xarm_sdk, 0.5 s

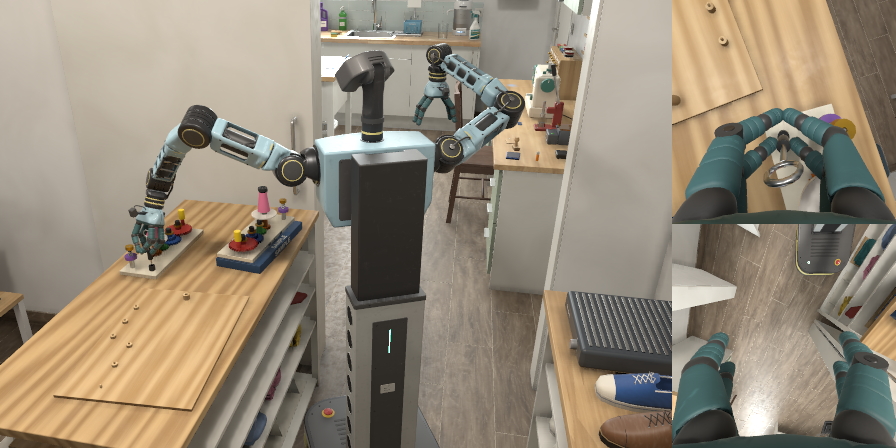R 392 -329 397, 0 0 -100, 0 100 0, 112, tips 19 -66 131, 19 66 131, -19 66 131, -19 -66 131. L 223 679 98, -31 30 -90, 69 72 0, 0, tips 19 6 130, 19 -8 130, -19 -14 131, -19 14 131. Base. Camera -1524 480 979, 88 -21 -43, -23 -97 -1
right.set_servo_cartesian([392.0, -329.3, 396.7, -179.9, -0.1, 180.0])
right.set_gripper_position(850)
right.move_thumb(18.6, -65.9, 131.1)
right.move_index(18.6, 65.7, 131.2)
right.move_middle(-18.6, 65.7, 131.2)
right.move_ring(-18.6, -65.7, 131.2)
left.set_servo_cartesian([223.3, 679.4, 98.5, 180.0, -25.8, 136.1])
left.set_gripper_position(0)
left.move_thumb(18.9, 5.6, 130.2)
left.move_index(18.6, -7.6, 130.3)
left.move_middle(-18.6, -14.4, 130.8)
left.move_ring(-18.6, 13.7, 131.0)
base.move(0.0, 0.0, 0.0)

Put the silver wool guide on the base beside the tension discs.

right.set_servo_cartesian([392.0, -329.4, 396.7, -179.9, -0.1, 180.0])
left.set_servo_cartesian([223.9, 679.5, 73.2, 179.8, -25.8, 135.8])
left.move_thumb(18.9, 3.1, 129.4)
left.move_index(18.6, -4.0, 128.3)
left.move_middle(-18.6, -8.5, 129.0)
left.move_ring(-18.6, 7.6, 129.0)
